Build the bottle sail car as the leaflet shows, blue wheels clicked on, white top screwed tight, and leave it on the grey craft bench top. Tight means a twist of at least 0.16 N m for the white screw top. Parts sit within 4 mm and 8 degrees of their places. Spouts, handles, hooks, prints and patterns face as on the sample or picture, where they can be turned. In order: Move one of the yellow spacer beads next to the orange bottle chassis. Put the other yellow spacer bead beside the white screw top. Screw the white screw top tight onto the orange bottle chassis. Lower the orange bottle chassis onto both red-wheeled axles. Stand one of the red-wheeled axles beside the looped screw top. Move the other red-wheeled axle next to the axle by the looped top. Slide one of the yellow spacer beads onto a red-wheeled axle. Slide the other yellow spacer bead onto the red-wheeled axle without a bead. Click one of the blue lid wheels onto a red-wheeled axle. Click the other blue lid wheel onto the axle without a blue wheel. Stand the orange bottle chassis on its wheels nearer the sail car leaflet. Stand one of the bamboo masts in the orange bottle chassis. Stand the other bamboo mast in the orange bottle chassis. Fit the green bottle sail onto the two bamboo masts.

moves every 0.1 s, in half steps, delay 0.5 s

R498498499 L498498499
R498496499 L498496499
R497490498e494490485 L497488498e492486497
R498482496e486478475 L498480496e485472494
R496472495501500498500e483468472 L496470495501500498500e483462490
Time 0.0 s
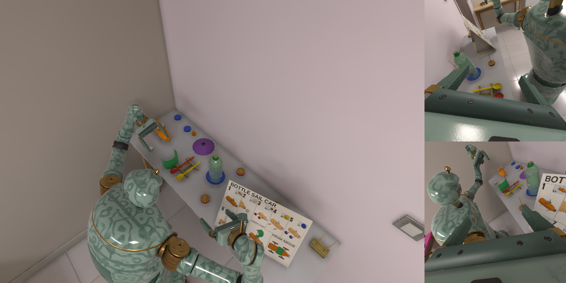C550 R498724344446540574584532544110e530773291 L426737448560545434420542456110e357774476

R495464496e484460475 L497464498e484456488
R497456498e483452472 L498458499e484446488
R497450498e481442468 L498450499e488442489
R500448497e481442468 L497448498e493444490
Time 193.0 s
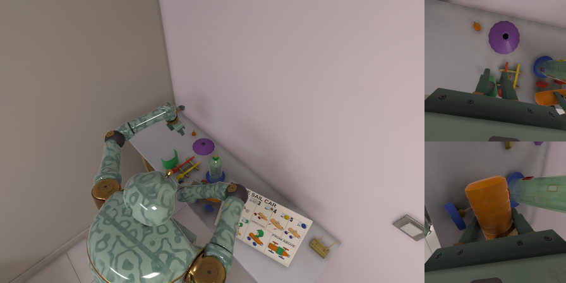C550 R484791411539578549542438566064e521713361 L452753483523596518563500422024e380712434

hold
hold
hold
hold
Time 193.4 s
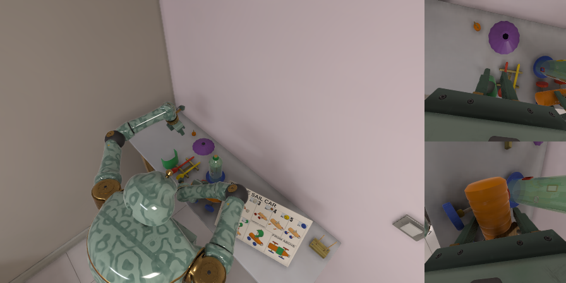C550 R484791411539578549542438566075e521713360 L452753483523596518563500422024e380712434

R497496494
R494490489
R489476482
R485460475
R481444471
R479432470
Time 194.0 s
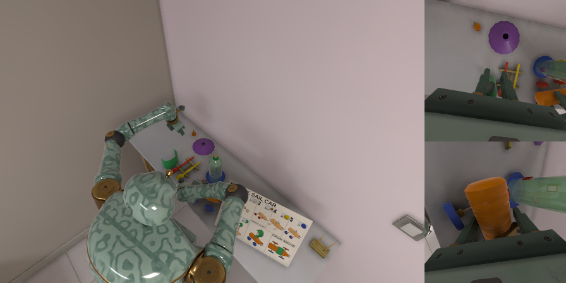C550 R484791411539578549542438566075e521713360 L452753483523596518563500422024e380712434

R483424471
R489418476500502500500
R501414482500508500500
R518414487500514503500
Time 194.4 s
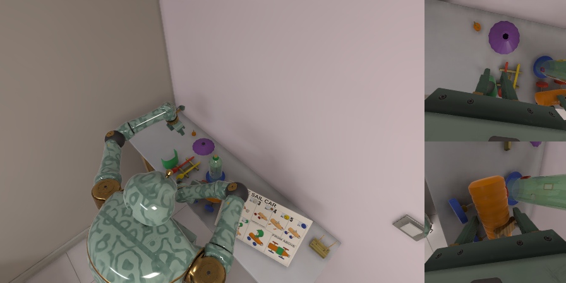C550 R482787407539578549541438566075e521709361 L452753483523596518563500422024e380712434

R541414491500524506500
R565414492503534508500
R582414494505540510500
R593416494503546511500
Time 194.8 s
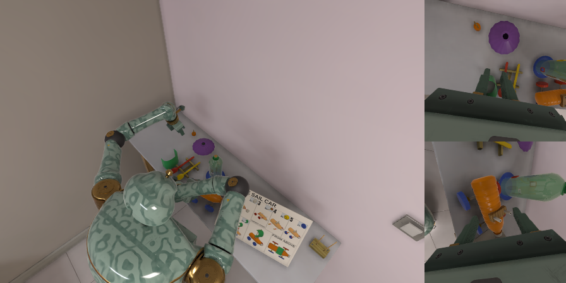C550 R479771401539578549542438566075e521696360 L452753483523596518563500422024e380712434

R600424492505550513497
R607434488505552513500
R613446482505554513497
R617456478505554515496
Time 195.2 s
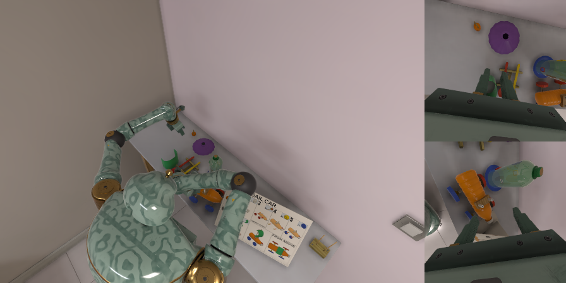C550 R487753399543579543554439558075e526681354 L452753483523596518563500422024e380712434

R619464475506556514500
R619472469506556514497
R618478465506556514500
R617482459506556514497
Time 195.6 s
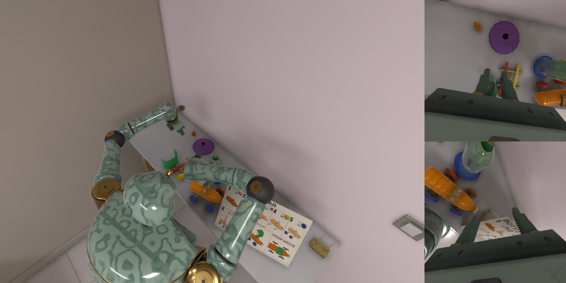C550 R507737398548582530576444533072e537670341 L452753483523596518563500422024e380712434

R615486456506554514500
R614490454506554514497
R613496449508554512500
R611500445508554512497
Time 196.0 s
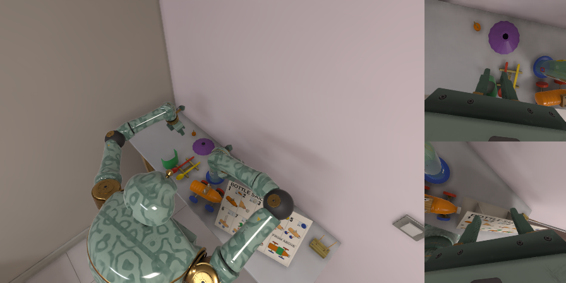C550 R532729392547587514588453498065e548667328 L452753483523596518563500422024e380712434

R608504442509554514500
R607506441510554512497
R602512437509554511500
R600516434509552511497
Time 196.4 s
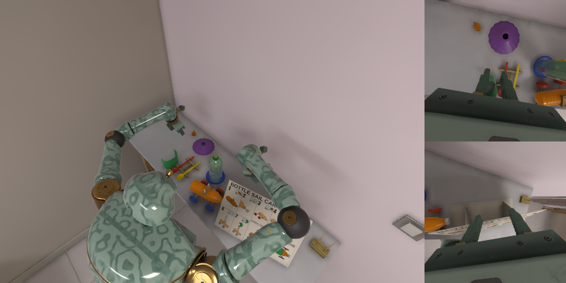C550 R557726384540592500584464460059e557669314 L452753483523596518563500422024e380712434

R597522432509552511500
R597526429509552511497
R591532429510550510500
R585542429509548508497
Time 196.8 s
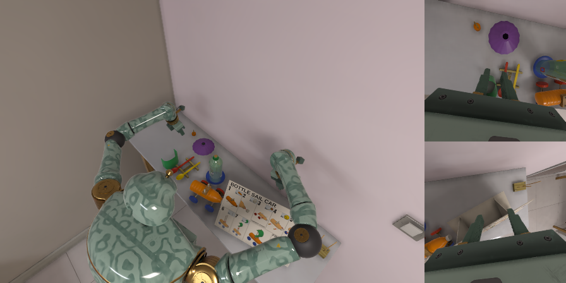C550 R578727373529595494568475431053e563674303 L452753483523596518563500422024e380712434

R581552428509548508500
R575562431510546507497
R570570434509542505500
R564572437509538505497
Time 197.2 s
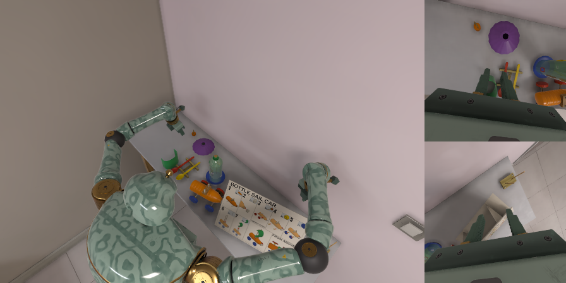C550 R602732358515598491534486407047e567680295 L452753483523596518563500422024e380712434

R552568447507532504500
R538562462506524503497
R522548479503514500500
R510532493501506499497
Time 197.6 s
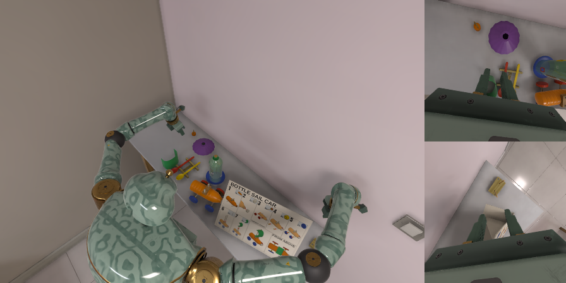C550 R620743343505600495500495400041e570689290 L452753483523596518563500422024e380712434

R503516497
R500506500500500500497
hold
R499500501500500500497
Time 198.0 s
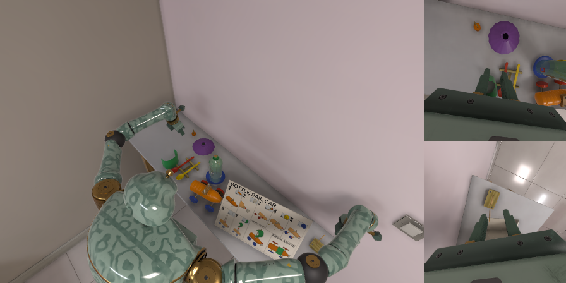C550 R631757331500600500476500403035e571698291 L452753483523596518563500422024e380712434

hold
R500500500500500500496
R500504506
R500512511
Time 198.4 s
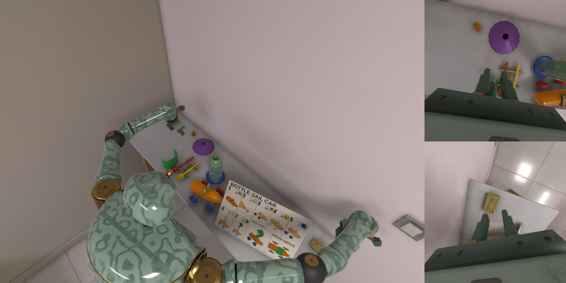C550 R633762330500600500473500404029e572700292 L452753483523596518563500422024e380712434

R500520514501502501500
R499532513
R499546510501500501500
R499558504
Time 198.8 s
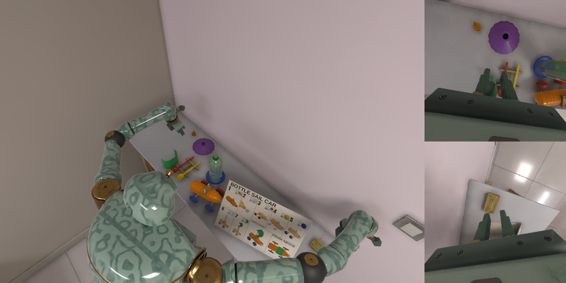C550 R633762330500600500473500404022e571701292 L452753483523596518563500422024e380712434

R499566501
R499564499
R499558499
R499546499
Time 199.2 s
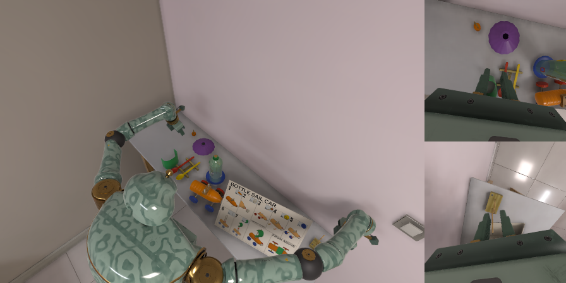C550 R633767333499600501472500404022e571703296 L452753483523596518563500422024e380712434

R499530499
R500516500
R500508500
R500504500
